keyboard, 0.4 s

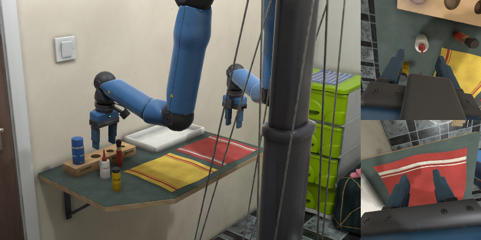R 231 656 1935, 0 100 0, 73 0 -68, 46. L -267 609 1582, -7 100 6, 65 0 76, 63. Base. Camera 1547, 0 31 95, 100 0 0

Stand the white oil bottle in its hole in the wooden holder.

L> d10 f2 s5
